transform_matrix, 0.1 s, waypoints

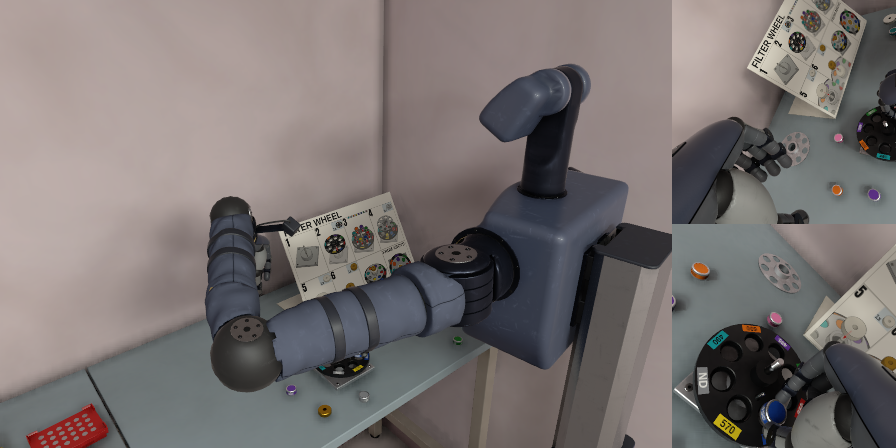R 416 63 61, 0 0 -100, 100 0 0, 10, tips 16 29 124, 16 63 126, 6 45 63, -10 43 55, -22 42 51. L 490 280 321, 0 0 -100, -64 77 0, 42, tips 15 -18 125, 21 -75 125, 4 -75 125, -12 -76 122, -27 -78 109. Camera -285 844 891, 63 -65 -42, -72 -69 -3
right matrix: 0.002 1.000 -0.005 0.416 1.000 -0.002 -0.001 0.063 -0.001 -0.005 -1.000 0.061; gripper: 0.010; thumb: 0.016 0.029 0.124; index: 0.016 0.063 0.126; middle: 0.006 0.045 0.063; ring: -0.010 0.043 0.055; little: -0.022 0.042 0.051
left matrix: -0.767 -0.641 0.000 0.490 -0.641 0.767 0.002 0.280 -0.001 0.002 -1.000 0.321; gripper: 0.042; thumb: 0.015 -0.018 0.125; index: 0.021 -0.075 0.125; middle: 0.004 -0.075 0.125; ring: -0.012 -0.076 0.122; little: -0.027 -0.078 0.109

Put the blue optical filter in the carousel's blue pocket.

right matrix: 0.012 1.000 0.001 0.416 1.000 -0.012 0.002 0.063 0.002 0.001 -1.000 0.055; gripper: 0.000; thumb: 0.017 0.041 0.121; index: 0.017 0.051 0.123; little: -0.021 0.041 0.051
left matrix: -0.767 -0.641 0.001 0.489 -0.641 0.767 0.002 0.281 -0.002 0.001 -1.000 0.321; thumb: 0.015 -0.018 0.124; index: 0.021 -0.075 0.126
